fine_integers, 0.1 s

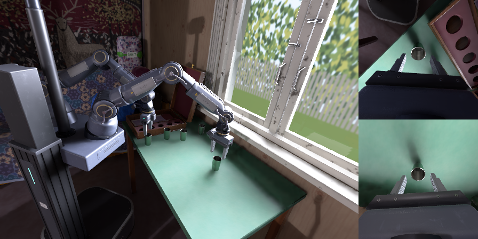R 243 -730 105, 0 0 -100, 47 88 0, 64. L 287 -286 105, 0 1 -100, 99 12 0, 65. Base. Camera -551 -783 669, 84 30 -45, 36 -93 6
24343,-72961,10537,-7548,-30480,-61,6413,28728,-28635,10479,-20864,-23445,-67,6480,0,0,0

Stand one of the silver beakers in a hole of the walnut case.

24107,-73261,10429,-7702,-30432,-71,6413,28735,-28628,10477,-20862,-23444,-72,6480,0,6,4
